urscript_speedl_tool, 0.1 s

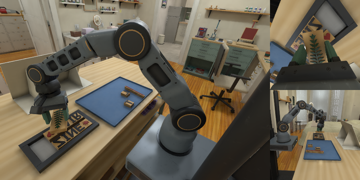R -283 406 374, 11 98 -19, -95 4 -31, 55. Base. Camera 1351, 4 55 83, 100 -8 0

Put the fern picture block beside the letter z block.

speedl(in_tool([0.113, 0.161, 0.054, 0.31, 0.15, -1.43]), a=5)
rq_move(133)
set_base([0.000, 0.000, 0.00])
